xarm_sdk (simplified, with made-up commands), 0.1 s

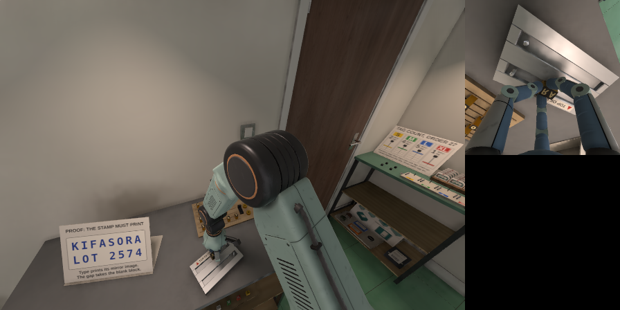R 399 117 37, -2 1 -100, -36 93 1, 13, tips 0 -8 145, 15 8 146, -17 8 145. Base. Camera 54 178 726, 80 -31 -52, -36 -93 0
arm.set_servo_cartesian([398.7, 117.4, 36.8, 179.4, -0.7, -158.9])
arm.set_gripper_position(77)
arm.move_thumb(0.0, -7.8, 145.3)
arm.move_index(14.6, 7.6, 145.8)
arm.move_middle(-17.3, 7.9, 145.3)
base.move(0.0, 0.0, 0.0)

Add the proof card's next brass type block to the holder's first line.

arm.set_servo_cartesian([398.5, 117.5, 36.9, 179.4, -0.7, -158.9])
arm.set_gripper_position(104)
arm.move_thumb(0.0, -10.8, 145.3)
arm.move_index(17.2, 9.2, 145.9)
arm.move_middle(-19.8, 9.4, 145.3)
base.move(-0.1, 0.0, 0.0)
